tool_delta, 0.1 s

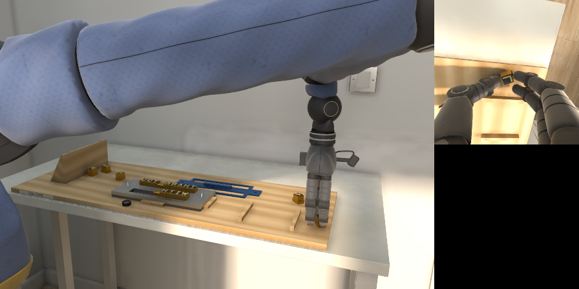R 251 404 863, 0 100 -7, -31 -6 -95, 24, tips 0 -24 177, 15 23 178, -15 23 178. Base. Camera 447, 0 26 97, 100 -1 0

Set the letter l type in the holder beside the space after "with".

R500500500501500501491t500505500i500495500m500495500 B500500500
